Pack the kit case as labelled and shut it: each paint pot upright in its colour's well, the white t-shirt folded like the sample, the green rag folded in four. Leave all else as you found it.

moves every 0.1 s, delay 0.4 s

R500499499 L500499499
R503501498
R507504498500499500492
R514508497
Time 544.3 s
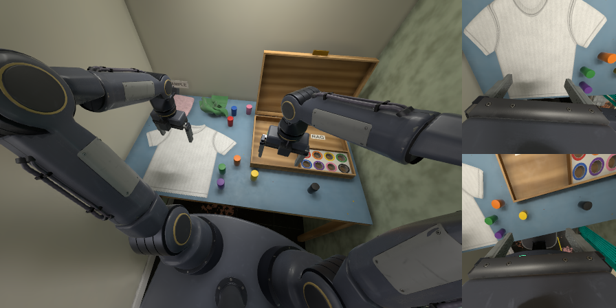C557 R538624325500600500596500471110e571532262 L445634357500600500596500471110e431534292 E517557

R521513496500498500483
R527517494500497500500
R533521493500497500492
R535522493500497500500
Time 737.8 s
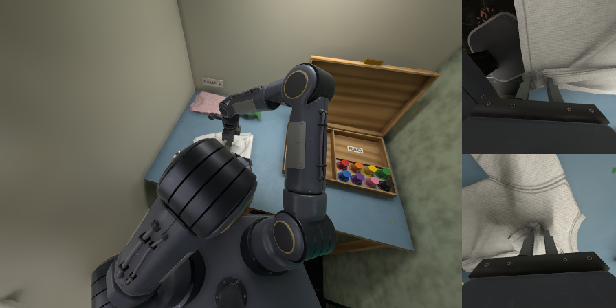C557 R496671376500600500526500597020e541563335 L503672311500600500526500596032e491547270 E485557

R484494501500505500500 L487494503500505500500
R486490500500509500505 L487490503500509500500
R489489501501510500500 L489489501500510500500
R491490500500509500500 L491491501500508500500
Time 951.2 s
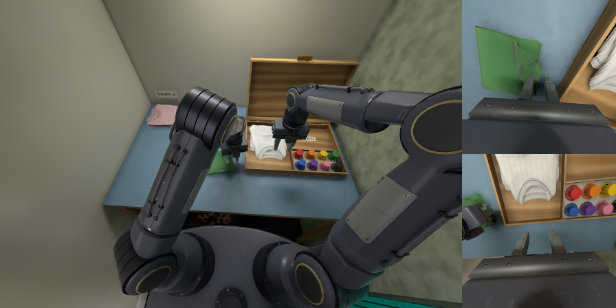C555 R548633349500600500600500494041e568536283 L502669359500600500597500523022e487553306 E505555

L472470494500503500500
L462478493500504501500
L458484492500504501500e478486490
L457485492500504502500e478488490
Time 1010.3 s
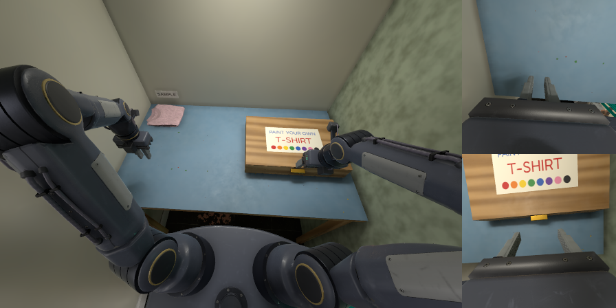C555 R570633329502594534600500494078e579532247 L413643346500600500600500494022e435535289 E505555

hold
hold
hold
hold
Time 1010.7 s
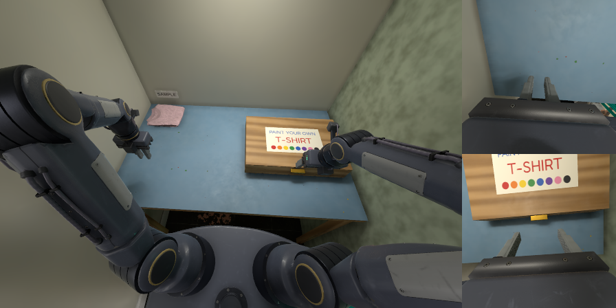C555 R570633329502594534600500494078e579532247 L413643346500600500600500494022e435535289 E505555

done
